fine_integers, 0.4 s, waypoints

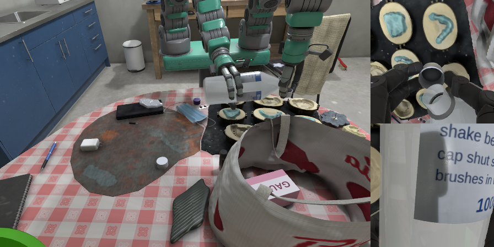R 738 -45 164, 88 11 -46, 47 -5 88, 43, tips 0 -34 144, 12 30 145, -12 23 144. L 734 107 181, 0 0 -100, 76 -65 0, 25, tips 0 22 145, 12 -20 147, -12 -20 147. Camera 1321 -197 515, -81 1 -59, 5 100 -5
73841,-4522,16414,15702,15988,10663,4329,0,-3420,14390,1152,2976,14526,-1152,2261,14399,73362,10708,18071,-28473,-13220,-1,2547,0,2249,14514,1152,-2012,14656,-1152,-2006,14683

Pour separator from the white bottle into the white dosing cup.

73841,-4528,16706,15652,16017,10575,2861,0,-1153,13803,1151,1007,14109,-1152,1239,14158,73362,10710,18078,-28473,-13222,-4,1037,0,1782,14349,1152,-1588,14497,-1152,-1441,14514
